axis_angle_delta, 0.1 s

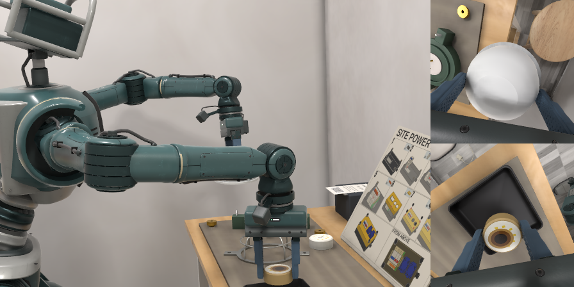R 397 -498 72, 0 1 -100, -90 43 0, 53. L 536 153 141, -2 -21 -98, 13 97 -21, 104. Base. Camera -58 -1662 545, 28 94 -18, 95 -29 -5

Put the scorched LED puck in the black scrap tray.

right position: -0.3 -1.0 -0.4; rotation: -1.00 -0.06 0.03 0.2; gripper: 4.0
left position: 0.0 0.0 0.0; gripper: 9.4
